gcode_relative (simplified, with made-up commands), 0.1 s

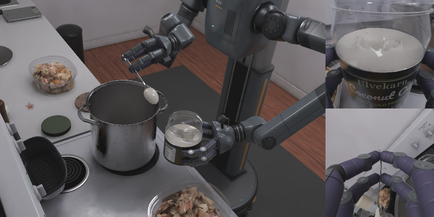R 671 105 394, 98 19 0, 11 -60 -79, 0, tips 23 -6 175, 22 9 175, -22 8 175, -22 -8 176. L 608 335 173, 87 -46 -17, -47 -89 1, 106, tips 22 63 176, 22 -62 177, -22 -64 176, -22 64 176. Camera 1227 972 1006, -50 -61 -61, -80 59 6

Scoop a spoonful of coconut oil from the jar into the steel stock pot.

T1 G91 G1 X2.6 Y-7.4 Z-4.3 A-4.2 B-1.0 C-0.3 S0.0
T2 G91 G1 X0.0 Y0.0 Z0.0 A0.0 B0.0 C0.0 S91.7
